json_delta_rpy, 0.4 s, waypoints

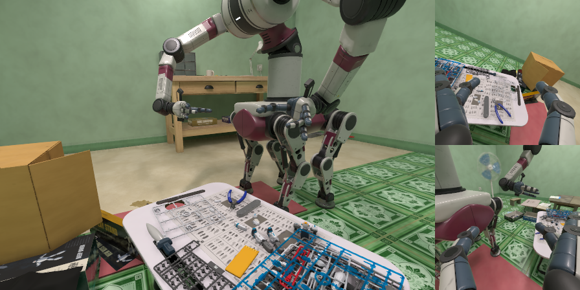R 463 -37 529, -61 79 -7, 79 61 5, 102, tips 0 -62 145, 23 101 131, 0 58 147, -23 101 131. L 375 367 533, 98 10 -16, 15 -95 29, 101, tips 0 62 145, 23 -103 129, 0 -57 147, -23 -103 129. Camera 787 868 608, -39 -89 -24, -91 41 -3

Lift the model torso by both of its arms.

{"right": {"position": {"x": 0.9, "y": 0.4, "z": 0.1}, "grip": 0.58, "thumb": {"thumb_x": 0.0, "thumb_y": 10.6, "thumb_z": -0.1}, "index": {"index_x": 0.0, "index_y": 2.0, "index_z": -1.9}, "middle": {"middle_x": 0.0, "middle_y": -19.5, "middle_z": -7.2}, "ring": {"ring_x": 0.0, "ring_y": 2.0, "ring_z": -1.9}}, "left": {"position": {"x": 9.2, "y": 66.8, "z": -67.8}, "rotation": {"roll": 4.7, "pitch": 8.9, "yaw": 14.3}, "grip": 0.59, "thumb": {"thumb_x": 0.0, "thumb_y": -10.7, "thumb_z": -0.8}, "index": {"index_x": 0.0, "index_y": -0.3, "index_z": -0.1}, "middle": {"middle_x": 0.0, "middle_y": 17.7, "middle_z": 0.1}, "ring": {"ring_x": 0.0, "ring_y": -0.3, "ring_z": -0.2}}}
